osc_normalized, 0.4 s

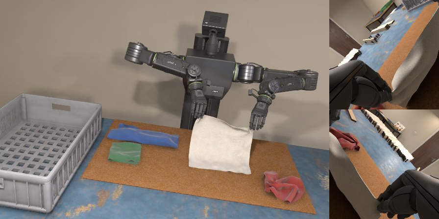R 487 -23 176, 13 5 -99, 92 37 14, 0, tips 11 39 105, 18 43 106, 2 40 107, -11 38 103, -23 40 92. L 487 214 158, 13 -5 -99, -92 37 -14, 0, tips 12 -38 104, 17 -48 106, 3 -45 106, -11 -40 102, -23 -41 92. Base. Camera 1856 -92 807, -91 -6 -41, -11 99 10

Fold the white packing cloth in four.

[-0.203, 0.004, -0.192, -0.044, 0.110, -0.002, 1.00, 0.000, 0.000, 0.000, 0.000, 0.000, 0.000, 0.000, 0.000, 0.000, 0.000, 0.000, 0.000, 0.000, 0.000, 0.000, -0.202, -0.003, -0.196, 0.042, 0.101, -0.005, 1.00, 0.000, 0.000, 0.000, 0.000, 0.000, 0.000, 0.000, 0.000, 0.000, 0.000, 0.000, 0.000, 0.000, 0.000, 0.000, 0.000, 0.000, 0.000]
